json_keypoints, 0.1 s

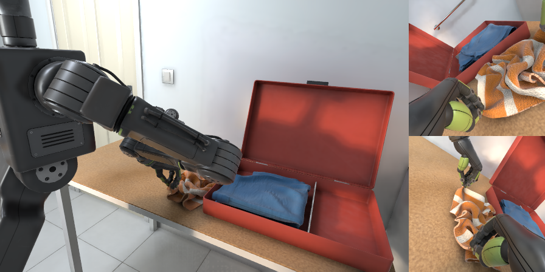R 350 -124 57, 11 0 -99, 97 -24 10, 0, tips 14 48 121, 21 54 125, 3 57 125, -13 50 122, -28 53 109. L 573 -59 51, 4 -17 -99, -21 96 -17, 0, tips 17 -48 120, 22 -55 125, 4 -56 124, -13 -51 121, -27 -53 109. Base. Camera -167 -682 501, 75 58 -33, 62 -78 4
{"right": {"points": [337.6, -123.6, 176.0, 340.6, -121.7, 55.6, 359.9, -126.5, 57.7], "thumb": [14.3, 47.9, 121.2], "index": [20.8, 53.5, 125.0], "middle": [3.3, 57.1, 124.8], "ring": [-12.7, 50.4, 121.8], "little": [-27.8, 52.7, 109.3]}, "left": {"points": [568.7, -39.0, 169.4, 570.9, -49.2, 49.4, 575.0, -68.5, 52.8], "thumb": [16.6, -48.3, 120.4], "index": [21.8, -54.7, 124.6], "middle": [3.7, -56.1, 124.3], "ring": [-12.5, -51.1, 121.4], "little": [-27.5, -53.3, 109.2]}, "base": [0.0, 0.0, 0.000]}

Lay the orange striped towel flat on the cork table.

{"right": {"points": [337.9, -123.0, 179.4, 340.6, -121.5, 59.0, 360.0, -126.0, 61.0], "thumb": [18.7, 66.6, 111.9], "index": [19.7, 38.1, 118.0], "middle": [4.2, 49.1, 121.7], "ring": [-12.7, 51.2, 121.8], "little": [-27.9, 52.6, 109.3]}, "left": {"points": [568.2, -37.5, 173.2, 570.5, -47.7, 53.2, 574.9, -66.9, 56.6], "thumb": [18.4, -64.4, 112.1], "index": [20.4, -41.2, 118.4], "middle": [4.5, -48.8, 121.1], "ring": [-12.5, -51.7, 121.4], "little": [-27.0, -54.0, 109.2]}, "base": [0.0, -0.1, 0.000]}
